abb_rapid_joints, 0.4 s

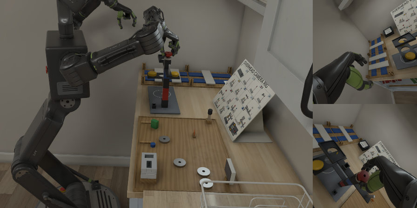R joints 117 17 -91 93 81 -82 67, 506 10 1192, 1 -4 -100, 99 16 0, 35, tips 12 20 124, 24 69 126, 7 70 125, -10 41 57, -21 41 52. L joints 109 87 -60 123 87 -94 38, 372 378 1247, 17 2 -99, -98 -8 -17, 60, tips 15 -10 124, 24 -84 126, 6 -85 126, -10 -40 66, -21 -39 59. Torso joints 454. Base. Camera 5 -1378 1667, 28 84 -46, 96 -28 5
T_ROB_R: MoveAbsJ [117.0,17.2,-91.3,92.6,81.3,-82.4,67.1], vmax, fine, tool0;
T_ROB_R: g_MoveTo 34.6;
T_ROB_R: Set_thumb [12.5,20.2,124.2];
T_ROB_R: Set_index [24.4,69.3,125.8];
T_ROB_R: Set_middle [6.5,70.3,125.1];
T_ROB_R: Set_ring [-9.6,41.1,57.3];
T_ROB_R: Set_little [-21.5,40.6,52.3];
T_ROB_L: MoveAbsJ [108.6,86.7,-60.2,122.9,86.6,-94.3,38.5], vmax, fine, tool0;
T_ROB_L: g_MoveTo 59.7;
T_ROB_L: Set_thumb [15.2,-9.7,124.5];
T_ROB_L: Set_index [24.1,-84.2,125.9];
T_ROB_L: Set_middle [6.0,-84.7,125.8];
T_ROB_L: Set_ring [-9.6,-39.9,65.9];
T_ROB_L: Set_little [-21.1,-38.8,59.3];
Set_torso [453.6];
Set_base [0.0,0.0,0.0];

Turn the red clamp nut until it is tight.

T_ROB_R: MoveAbsJ [121.0,5.5,-96.6,83.3,83.2,-99.7,99.2], vmax, fine, tool0;
T_ROB_R: g_MoveTo 20.4;
T_ROB_R: Set_thumb [13.1,22.2,124.1];
T_ROB_R: Set_index [24.4,68.2,125.8];
T_ROB_R: Set_middle [6.5,69.4,125.2];
T_ROB_R: Set_ring [-9.8,41.4,57.9];
T_ROB_R: Set_little [-21.2,40.8,52.1];
T_ROB_L: MoveAbsJ [108.8,86.3,-60.0,122.7,86.6,-94.7,38.6], vmax, fine, tool0;
T_ROB_L: g_MoveTo 59.4;
T_ROB_L: Set_thumb [15.1,-9.9,124.5];
T_ROB_L: Set_index [24.1,-84.6,125.8];
T_ROB_L: Set_middle [5.9,-85.2,125.8];
T_ROB_L: Set_ring [-9.6,-40.3,65.8];
T_ROB_L: Set_little [-20.9,-39.0,58.6];
Set_torso [452.3];
